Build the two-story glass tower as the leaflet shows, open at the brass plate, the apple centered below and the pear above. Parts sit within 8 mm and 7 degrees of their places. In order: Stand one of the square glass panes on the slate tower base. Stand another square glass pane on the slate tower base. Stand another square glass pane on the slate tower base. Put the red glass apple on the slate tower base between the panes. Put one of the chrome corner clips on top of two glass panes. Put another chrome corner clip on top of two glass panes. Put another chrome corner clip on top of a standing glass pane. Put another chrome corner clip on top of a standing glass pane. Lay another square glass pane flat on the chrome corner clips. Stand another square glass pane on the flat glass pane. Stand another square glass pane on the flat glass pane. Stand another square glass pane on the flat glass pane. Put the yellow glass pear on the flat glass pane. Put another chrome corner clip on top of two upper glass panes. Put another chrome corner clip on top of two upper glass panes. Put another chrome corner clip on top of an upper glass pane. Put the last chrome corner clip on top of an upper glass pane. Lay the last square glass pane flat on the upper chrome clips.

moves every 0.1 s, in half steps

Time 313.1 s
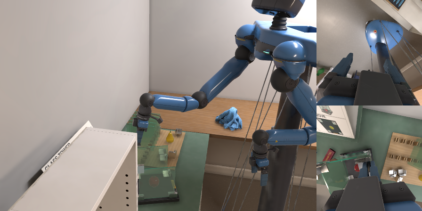C523 R472702602480598497485500599010e554658639 L624730564512599502487500599094e696667574

hold
R500500500
R498504499
R498508499501500498500
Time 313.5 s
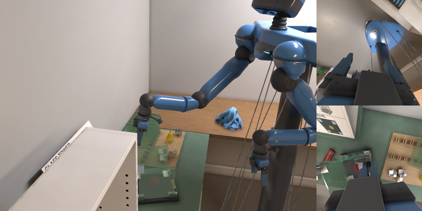C523 R472703602480598497485500599010e554658639 L624730564512599502487500599094e696667574

R500508500
R500506500
R500504500
R499502502
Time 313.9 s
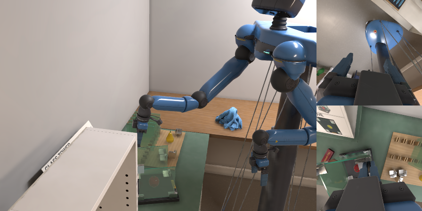C523 R472704601480598498485499599010e554657639 L624730564512599502487500599094e696667574

R498502503
R498504503
R499506502
R500510500
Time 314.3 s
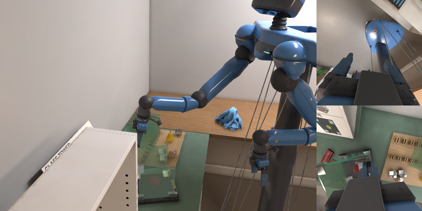C523 R471705602480598498485499599010e554657639 L624730564512599502487500599094e696667574

R503510500
R503510500
R501510498
R501510498
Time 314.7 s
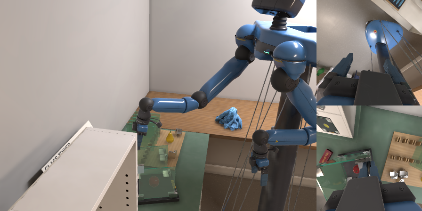C523 R472708602480598498485499599010e554657639 L624730564512599502487500599094e696667574

R504508498
R503506500
hold
hold
R500500500500500500511
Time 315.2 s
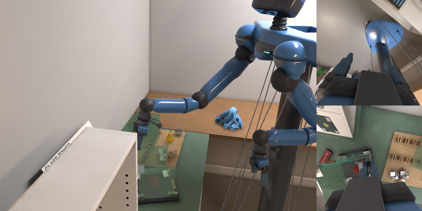C523 R472709602480598497485500599010e555658639 L624730564512599502487500599094e696666574

hold
hold
R502498501
hold
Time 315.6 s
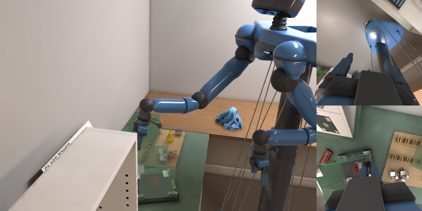C523 R472709602480598497485500599021e555658639 L624730564512599502487500599094e696667574

hold
R500500500
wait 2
R506474499
R510448500500498500500
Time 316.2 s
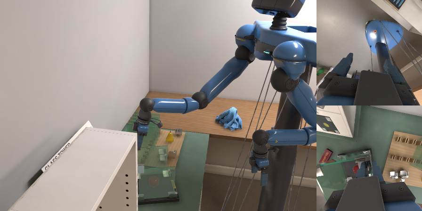C523 R473707602480598497485500599021e555659639 L624730564512599502487500599094e696667574

R511446499502490501500
R511454499506480502500
R513466500510466503500
R515478510515456504500
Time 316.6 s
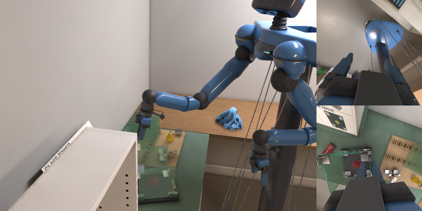C523 R475696601478598498469495595021e556659639 L624730564512599502487500599094e696667574

R528496535520450503500
R543508559527446501500
R552524576527448498500
R557536583525450494500
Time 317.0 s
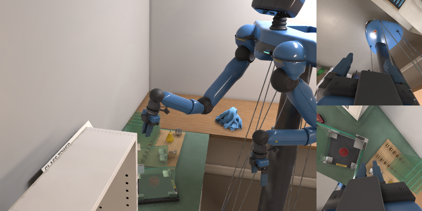C523 R484698612477597506435480574021e564669643 L624730563512599502487500599094e696667574

R559550584521452489500
R556558577518456486500
R555566569512454484500
R556574559508452481500
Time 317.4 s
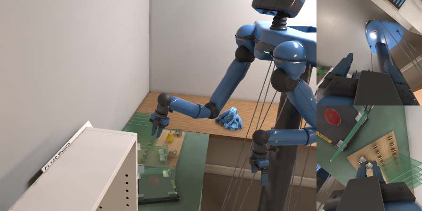C523 R495708628482598512414478547021e576680653 L624730564512599502487500599094e696667575

R551584548503450480500
R549590538498450480500
R543594526490452480500
R536592516488456480500
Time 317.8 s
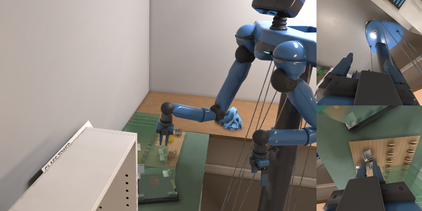C523 R508730638495600505400495506021e585686660 L624730564512599502487500599094e696667574

R525578507491472488500
R512556501495488496500
R503528500
R500508500
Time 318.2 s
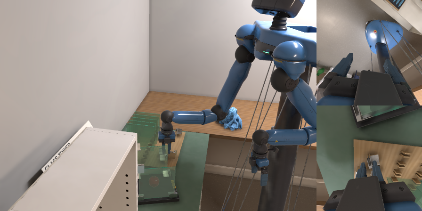C523 R511743639500600500400500492021e588687662 L624730564512599502487500599094e696666574

hold
hold
R500518500
R500538500
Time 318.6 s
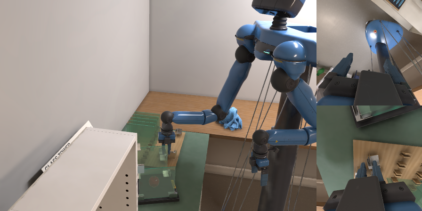C523 R511745639500600500400500492021e588687662 L624730564512599502487500599094e696666574

R500542500
R500536500
R500520500
R500506500
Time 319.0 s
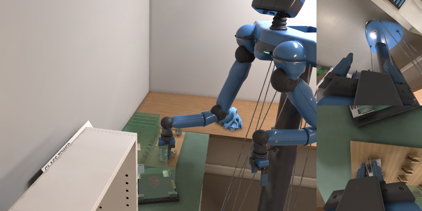C523 R511752639500600500400500492021e587687662 L624730564512599502487500599094e696667574

hold
hold
R500500500501500498478
hold
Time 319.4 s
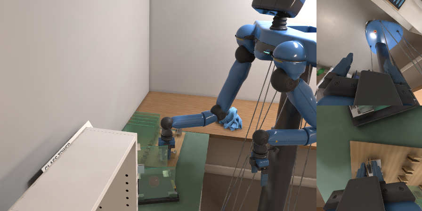C523 R511753639501600500400501492021e587687662 L624730564512599502487500599094e696667574

R500498500
hold
hold
hold
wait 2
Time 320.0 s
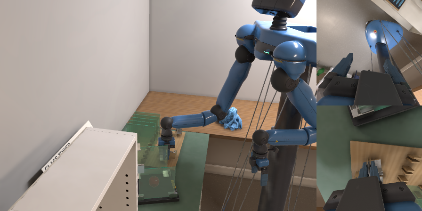C523 R511752639501600500400501492010e587686662 L624730564512599502487500599094e696667574

R500474500
R500448500
R498432496500502503500
R492424491499506507500
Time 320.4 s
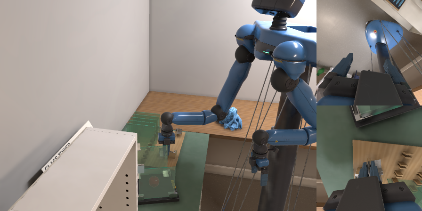C523 R511743638499600500400499493010e588687662 L624730564512599502487500599094e696667574

R472420478499516517500
R453420466499524524500
R446416458497530530500
R445412457497536533500
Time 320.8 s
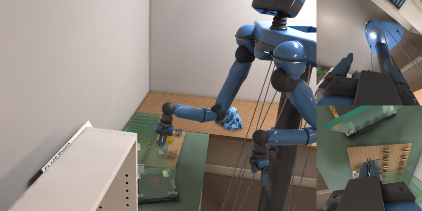C523 R502724632482598501402482510010e585685659 L624730564512599502487500599094e696667574

R449410455495540532500
R456412455495542529500
R462418455495544526500
R468428450494546521500
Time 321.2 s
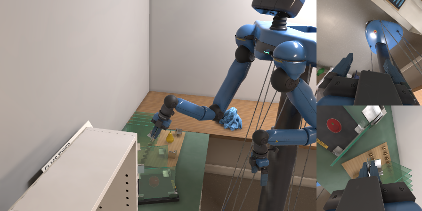C523 R492705622461592507417462541010e580682652 L624730564512599502487500599094e696667574

R478442440492548514500
R487456429488550509500
R503472416486548502500
R518486405484546495500
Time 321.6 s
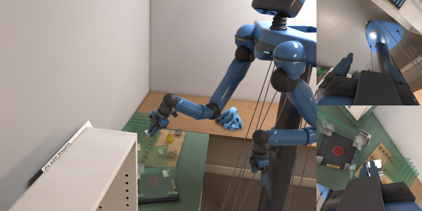C523 R489695607460590515441462571010e573674640 L624730564512599502487500599094e696667574

R532496398481542488500
R543504396480538484500
R555508401479534481500
R562510404480530480500
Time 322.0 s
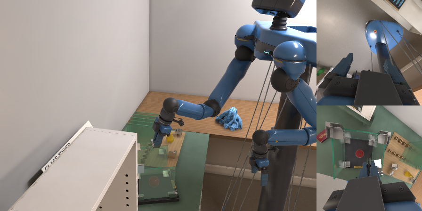C523 R498696584474596512463478590010e569664627 L624730563512599502487500599094e696667574

R567510408481528475500
R571508413483526474500
R566506425484522478500
R556508442489518481500
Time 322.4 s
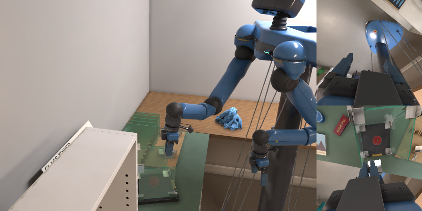C523 R512698564493600503480495598010e570658619 L624730564512599502487500599094e696667574

R536520464493510487500
R517530485495504493500
R507522495
hold
